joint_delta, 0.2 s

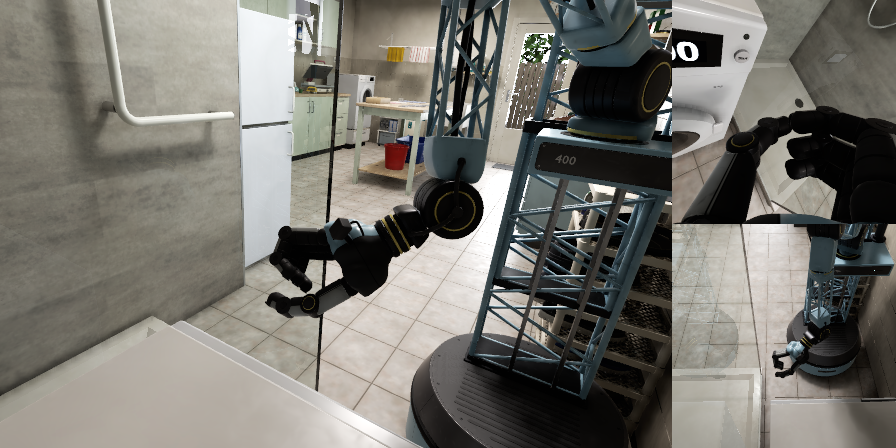R joints 31 53 10 122 -145 56 -135, 674 -378 817, 50 -67 -55, -49 -74 46, 0, tips 0 0 176, 30 14 132, 0 15 132, -30 14 132. Torso joints 512. Camera 1063 -75 1132, -81 -45 -36, -51 86 7

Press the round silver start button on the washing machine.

R491539486472419528490500t500499500i500500500m500501501r500500500 T501
